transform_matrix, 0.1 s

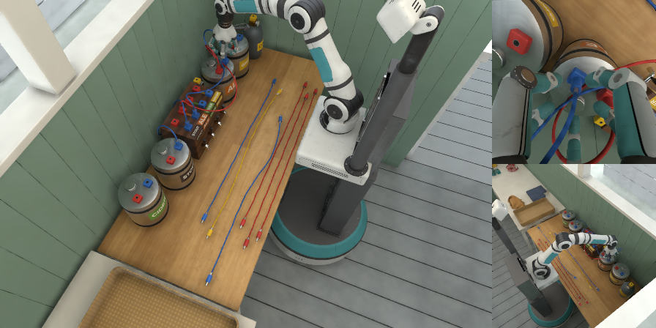R 659 -206 264, 9 -3 -100, 33 94 0, 57, tips 0 -37 147, 35 -11 147, 21 29 147, -21 30 146, -34 -11 147. Base. Camera 66 958 1395, 20 -47 -86, -92 -38 0
matrix: -0.938 0.334 0.091 0.659 0.333 0.942 -0.033 -0.206 -0.096 -0.001 -0.995 0.264; gripper: 0.057; thumb: 0.000 -0.037 0.147; index: 0.035 -0.011 0.147; middle: 0.021 0.029 0.147; ring: -0.021 0.030 0.146; little: -0.034 -0.011 0.147
base: 0.000 0.000 0.000

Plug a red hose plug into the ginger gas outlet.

matrix: -0.938 0.334 0.089 0.658 0.333 0.942 -0.033 -0.206 -0.095 -0.001 -0.995 0.311; middle: 0.022 0.029 0.147; ring: -0.022 0.030 0.146; little: -0.035 -0.011 0.146
